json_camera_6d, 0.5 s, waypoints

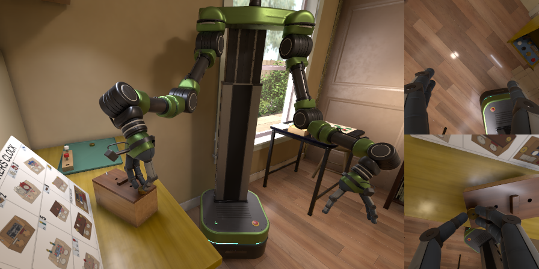R -167 138 535, -4 94 35, -79 -24 56, 12, tips 0 -15 145, 12 14 146, -12 13 146. L 532 288 694, -8 99 12, -97 -11 21, 126, tips 0 75 145, 12 -74 147, -12 -74 147. Base. Camera 1258, 3 -94 -34
{"right": {"position": [-0.167, 0.138, 0.535], "rotation": [-0.606, 0.252, -0.755, -0.794, -0.242, 0.557], "gripper": 0.012, "thumb": [0.000, -0.015, 0.145], "index": [0.012, 0.014, 0.146], "middle": [-0.012, 0.013, 0.146]}, "left": {"position": [0.532, 0.288, 0.694], "rotation": [-0.221, 0.099, -0.970, -0.972, -0.109, 0.210], "gripper": 0.126, "thumb": [0.000, 0.075, 0.145], "index": [0.012, -0.074, 0.147], "middle": [-0.012, -0.074, 0.147]}, "base": [0.000, 0.000, 0.000]}

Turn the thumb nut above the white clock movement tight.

{"right": {"position": [-0.168, 0.148, 0.538], "rotation": [-0.240, 0.324, -0.915, -0.970, -0.115, 0.213], "gripper": 0.013, "thumb": [0.000, -0.015, 0.145], "index": [0.012, 0.015, 0.146], "middle": [-0.012, 0.015, 0.147]}, "left": {"position": [0.532, 0.289, 0.694], "rotation": [-0.221, 0.099, -0.970, -0.971, -0.109, 0.210], "gripper": 0.126, "thumb": [0.000, 0.075, 0.145], "index": [0.012, -0.074, 0.147], "middle": [-0.012, -0.074, 0.147]}, "base": [0.000, 0.000, 0.000]}
